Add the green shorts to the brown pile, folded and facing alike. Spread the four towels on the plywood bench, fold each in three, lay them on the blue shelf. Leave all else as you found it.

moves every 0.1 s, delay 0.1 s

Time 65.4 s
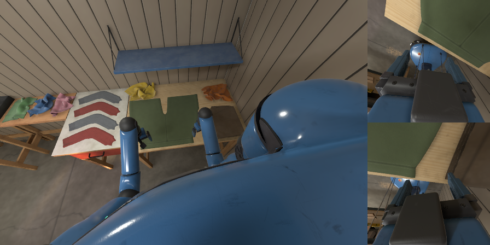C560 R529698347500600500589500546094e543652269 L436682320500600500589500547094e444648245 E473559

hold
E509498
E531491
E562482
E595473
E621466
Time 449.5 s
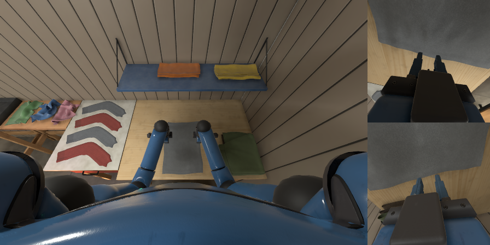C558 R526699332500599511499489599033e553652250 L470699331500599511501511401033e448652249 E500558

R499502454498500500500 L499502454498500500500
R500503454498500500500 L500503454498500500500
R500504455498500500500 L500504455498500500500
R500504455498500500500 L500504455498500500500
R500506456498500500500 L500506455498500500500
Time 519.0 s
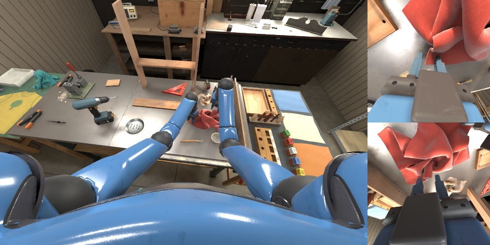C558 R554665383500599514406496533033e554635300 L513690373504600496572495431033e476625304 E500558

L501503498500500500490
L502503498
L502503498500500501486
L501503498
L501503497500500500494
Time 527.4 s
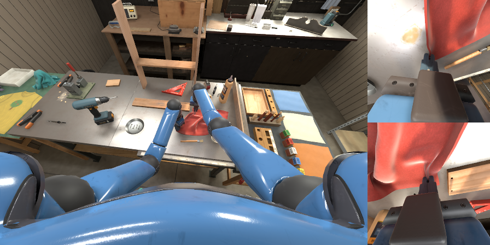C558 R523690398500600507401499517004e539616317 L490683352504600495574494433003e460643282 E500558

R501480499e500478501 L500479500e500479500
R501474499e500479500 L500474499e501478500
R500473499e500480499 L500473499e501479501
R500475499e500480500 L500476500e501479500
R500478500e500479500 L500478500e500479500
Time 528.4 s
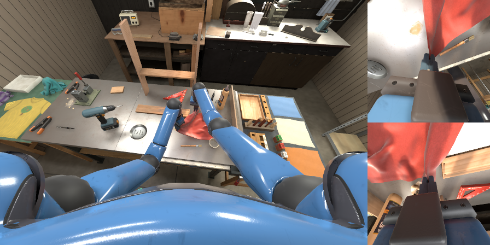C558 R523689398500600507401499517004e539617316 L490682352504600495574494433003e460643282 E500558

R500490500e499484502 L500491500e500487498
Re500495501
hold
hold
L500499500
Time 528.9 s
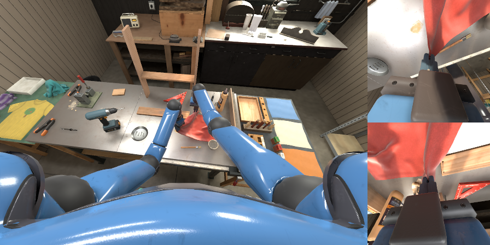C558 R523691398500600507401499517004e539616317 L490684352504600495574494433003e460643282 E500558

hold
hold
R503496498501503501500 L502496500503500502500
R507492497502506502500 L503492502506501503500
R511488496504510504500 L505489503509502504500
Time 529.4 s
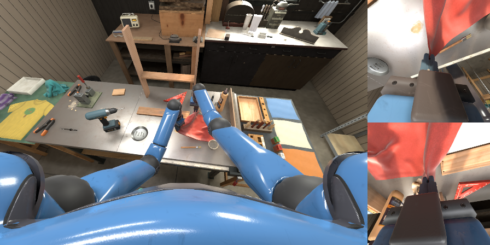C558 R524690397499600508402498520004e541620314 L490683352503600498574497433003e461644281 E500558

R513484495506513506500 L507486504511502505500
R514482493506514507500 L508484504511502506500
R515482493506515507500 L508483504511503506500
R515481494507515506500 L507482505511504506500
R515480495507514506500 L507481506511505506500
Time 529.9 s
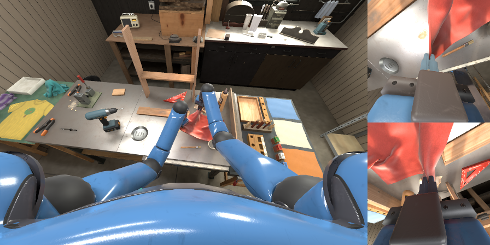C558 R531681394492598520411484542004e547632302 L494675355493598518570518431003e464645278 E500558

R515478495506514507500 L507479506510505505500
R516477494506514507500 L507477506509506505500
R516476494507514507500 L508475507509507505500
R517474494507514507500 L508474507509508505500
R516473493507514506500 L507473507508509505500
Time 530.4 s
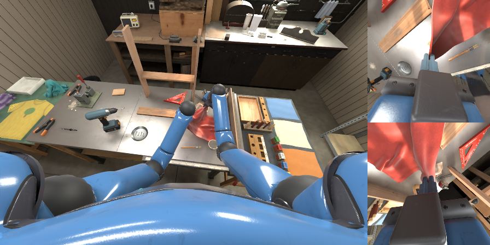C558 R540668391487592536428466561004e552639293 L498662359487592537559537428003e467644277 E500558

R515472493507514506500 L506471508508509505500
R513470493507513507500 L505470508509508505500
R512468493508513508500 L503469508509508505500
R510467493508513507500 L501467508509509505500
R508466492509512507500 L500465508509510505500
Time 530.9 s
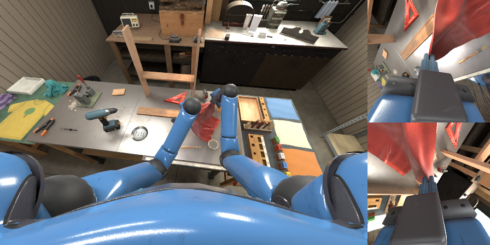C558 R548651387487584552451449570004e555642287 L501646363486584553543553427003e471642279 E500558

R506464491509512507500 L498463508509510505500
R503463490509512507500 L496463508510509505500
R499463489509512507500 L493463507510509505500
R495463487509512507500 L489462506509509506500
R491463485508511506500 L486463505509509506500
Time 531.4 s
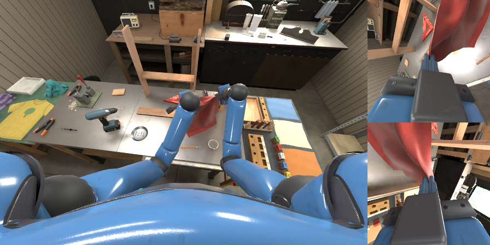C558 R550631382490572569475432569004e554644284 L499625367490572569524569432003e472641282 E500558

R487465484508509505500 L483466503508509505500
R483468483507508505500 L479469501507509504500
R479471483506508505500 L476471499507508504500
R474476482506507504500 L473475497506507504500
R472481482505506503500 L472481496505505503500
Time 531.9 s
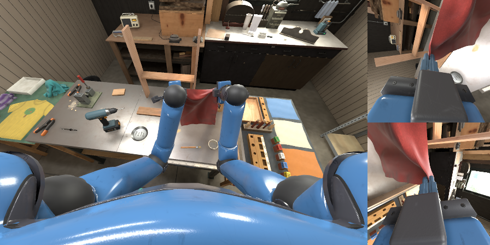C558 R541613372496562579493421561004e548644283 L488608368497561579506579440003e468640285 E500558

R476486485503504502500 L475486495503504502500
R483490490502503502500 L482491496502503502500
R491495495 L491495498
hold
hold
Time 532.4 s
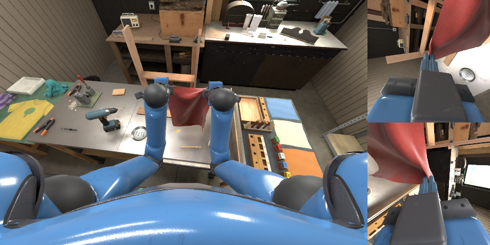C558 R531608366500558581499419558004e543644282 L478602366500557582500582443003e465641286 E500558

hold
hold
hold
hold
hold
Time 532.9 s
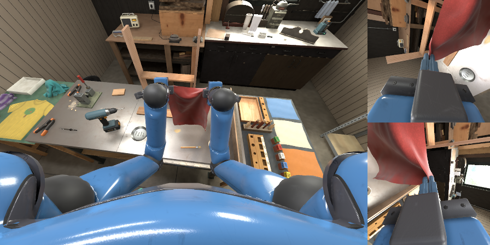C558 R531608367499558581499419558004e543644282 L478602366499557582500582443003e464641286 E500558

hold
L500499500
hold
hold
hold
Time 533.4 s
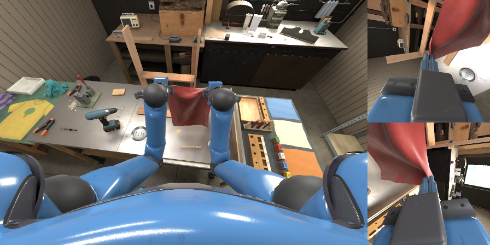C558 R531608367499558581499419558004e543644282 L478602366499557582500582443003e464641286 E500558

hold
hold
hold
hold
hold
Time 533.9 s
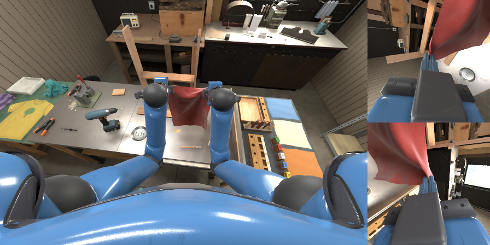C558 R531608367499558581499419558004e543644282 L478602366499557582500582443003e464641286 E500558

hold
hold
hold
hold
hold
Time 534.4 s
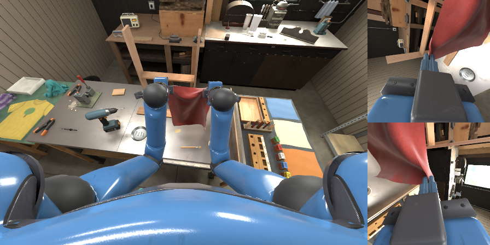C558 R531608367499558581499419558004e543644282 L478602366499557582500582443003e464641286 E500558

hold
hold
hold
hold
hold
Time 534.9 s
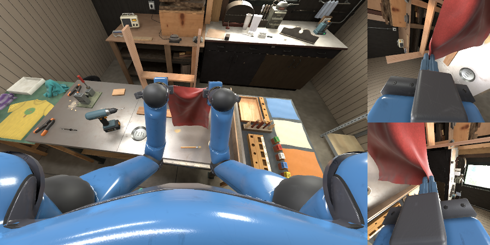C558 R531608367499558581499419558004e543644282 L478602366499557582500582443003e464641286 E500558

hold
hold
hold
hold
hold
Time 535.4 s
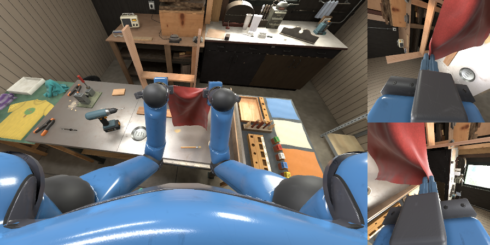C558 R531608367499558581499419558004e543644282 L478602366499557582500582443003e464641286 E500558

hold
hold
hold
hold
hold
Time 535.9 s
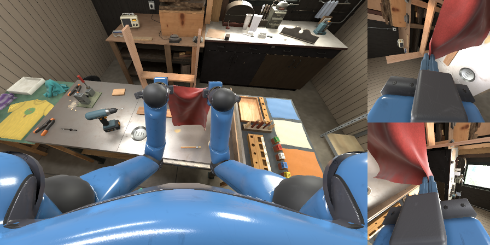C558 R531608367499558581499419558004e543644282 L478602366499557582500582443003e464641286 E500558

hold
hold
hold
hold
hold
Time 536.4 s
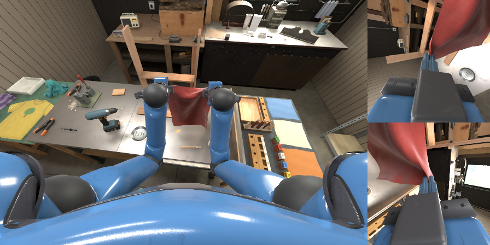C558 R531608367499558581499419558004e543644282 L478602366499557582500582443003e464641286 E500558

hold
hold
hold
hold
hold
hold
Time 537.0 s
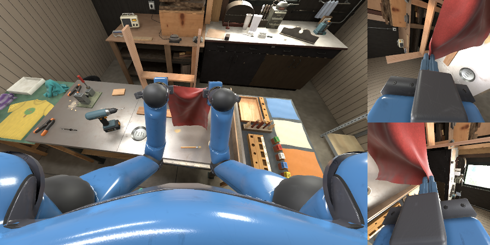C558 R531608367499558581499419558004e543644282 L478602366499557582500582443003e464641286 E500558

hold
hold
hold
hold
hold
B498502503
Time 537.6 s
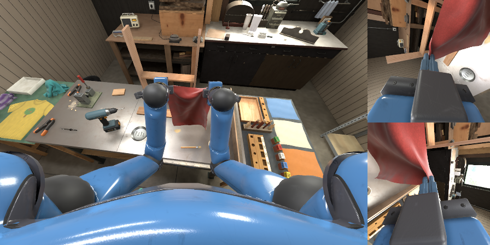C558 R531608367499558581499419558004e543644282 L478602366499557582500582443003e464641286 E500558

B492507512
B484513523
B477518534
B470523543
L494498494 B465527550
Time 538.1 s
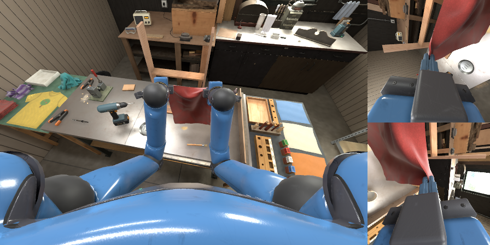C558 R531608366499558581500419558004e542644281 L478602366499557582500582443003e464640285 E500558

B462530555
R500499498501500500500 B461530556
B461529556
B463527553
B467525548
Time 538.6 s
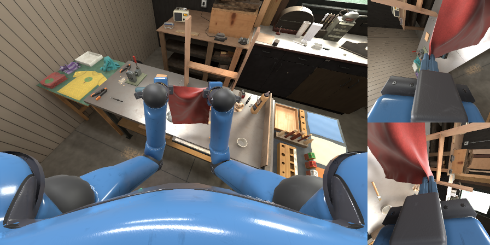C558 R532608367499558582500418558004e544644282 L478602366500557582500582443003e465641286 E500558

B473522541
B480517532
B487511520
B494505509
B501502505
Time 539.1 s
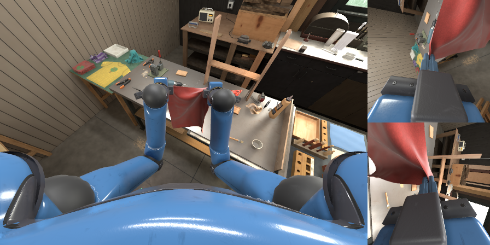C558 R532607367500557582499418557004e545644283 L478602366500557582500582443003e466641287 E500558

R505501503 B506502510
B510505518
L497500501500500499500 B513508526
B517511534
B520514541
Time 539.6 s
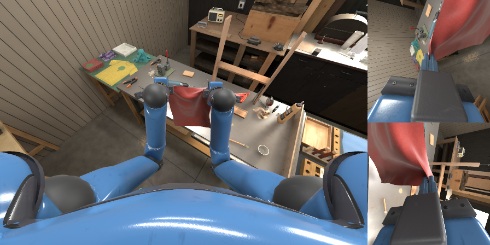C558 R531608367499558582500418558004e542644282 L478602366499557582500582443003e463641287 E500558

R497500501500500499500 B524515547
B526516553
B529518559
B531520563
B533521566
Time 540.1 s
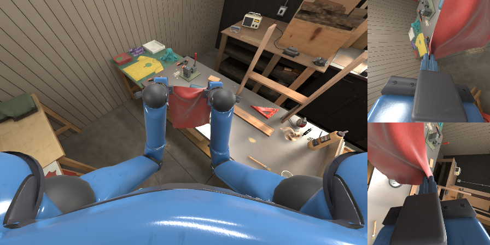C558 R531608367499558582500418558004e542644282 L478602366500557582500582443003e463641286 E500558

B534523569
B534524572
B535524573
B535523572
B535522571
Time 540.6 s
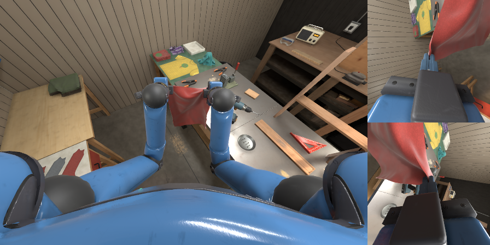C558 R532608367500558582499418558004e543644282 L478602366500557582500582443003e465641286 E500558

B533522569
B532522567
B531520563
B529518559
B526517553
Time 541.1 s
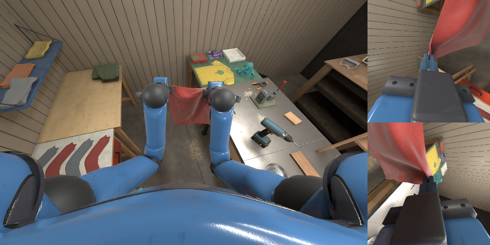C558 R532608367500558582499418558004e544644281 L478602366500557582500582443003e465641286 E500558

L501499498 B523515547
B520512541
B517510534
B513508527
R501499498 B509506519
